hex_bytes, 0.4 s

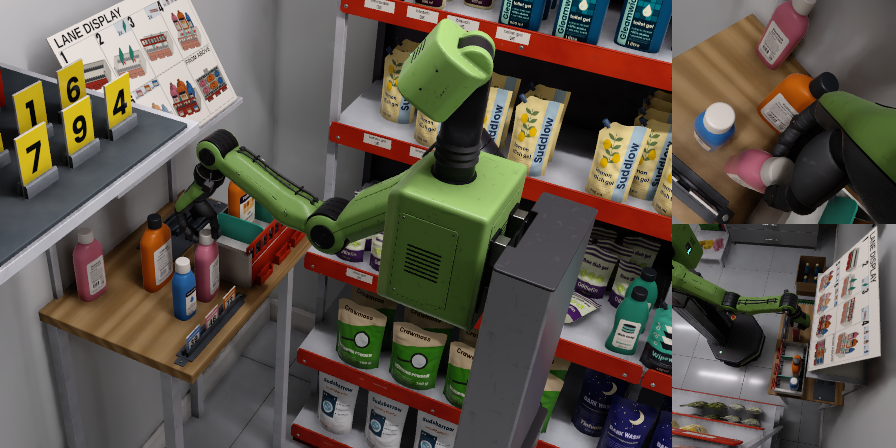R -213 1098 1478, 34 94 -4, -90 34 27, 28, tips 15 24 124, 24 67 126, 6 66 125, -10 40 62. Base. Camera 2125, 4 58 81, 100 -7 0

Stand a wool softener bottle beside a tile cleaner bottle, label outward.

7F57DA7AC80080B81BDFC8028247F37FC7DC7F48017DC7FA80080D7CE800800800
